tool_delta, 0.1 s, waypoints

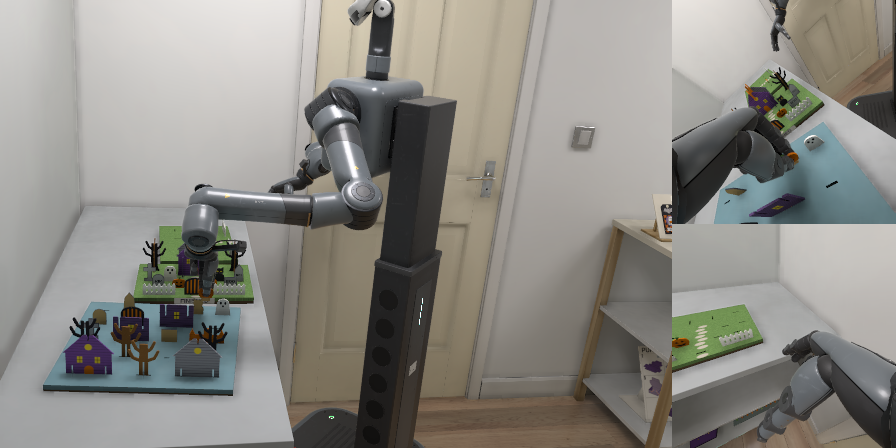R -139 687 2140, -19 85 -50, -86 10 50, 96, tips 17 -13 122, 29 106 123, 6 107 125, -18 107 121. L -243 665 1440, -1 100 3, 15 4 -99, 0, tips 17 -39 123, 24 -52 125, 6 -52 124, -13 -42 58. Base. Camera 764, 3 32 95, 100 -9 0

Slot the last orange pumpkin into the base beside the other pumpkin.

R501500500500499500500t500500500 L469458479501499486500t504473486i499517492m500512493r500500500 B500500500
